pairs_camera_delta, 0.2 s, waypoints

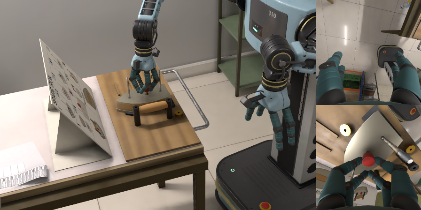R -52 -62 1691, -2 88 47, 83 28 -48, 21, tips 19 -18 130, 19 19 131, -19 4 131, -19 -7 131. L 285 59 1194, 6 80 60, -44 -52 73, 112, tips 19 66 131, 19 -66 131, -19 -66 131, -19 66 131. Base. Camera 1057, -6 -80 -60

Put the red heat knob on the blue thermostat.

R: position x=+1 y=+9 z=+7 rotation rx=-0.2 ry=+0.2 rz=-0.3 grip=-15 thumb thumb_x=+0 thumb_y=+10 thumb_z=-4 index index_x=+0 index_y=-17 index_z=-7 middle middle_x=+0 middle_y=-17 middle_z=-10 ring ring_x=+0 ring_y=+17 ring_z=-9 | L: position x=+0 y=+0 z=+0 | base forward=+0 left=+0 turn_left=+0.0
